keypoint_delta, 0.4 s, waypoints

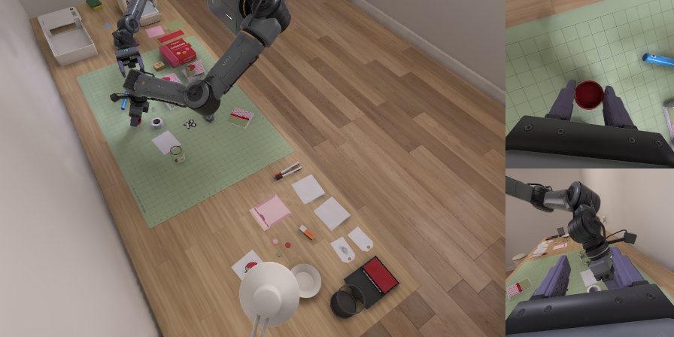R -487 848 1030, 38 0 -92, -92 -1 -38, 66. L -507 1015 916, -39 92 4, -5 -6 100, 44. Base. Camera 1066, 1 84 55, 100 -1 0

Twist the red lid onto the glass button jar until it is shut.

R504502490 L539467464449432558455479589
